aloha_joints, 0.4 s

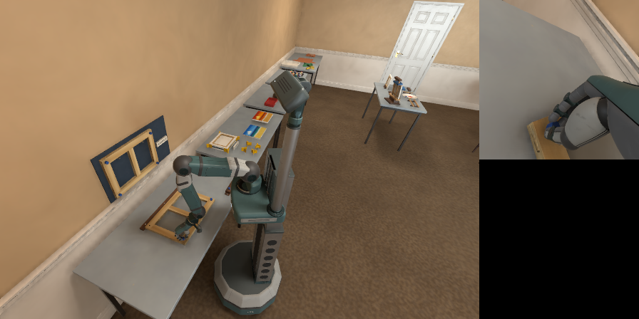R joints -9 69 125 -51 0, 448 74 46, 0 0 -100, 99 15 0, 8, tips 15 34 124, 21 56 125, 3 58 126. Torso joints 786. Base. Camera 206 870 1268, -8 -79 -61, -100 7 4
[-0.150, 1.202, 2.182, -0.890, 0.000, 0.08, 0.015, 0.034, 0.124, 0.021, 0.056, 0.125, 0.003, 0.058, 0.126, 0.786, 0.000, 0.000, 0.000]

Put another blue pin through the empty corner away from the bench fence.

[-0.150, 1.225, 2.163, -0.894, 0.000, 0.00, 0.015, 0.037, 0.123, 0.021, 0.055, 0.124, 0.003, 0.056, 0.125, 0.786, 0.000, 0.000, 0.000]
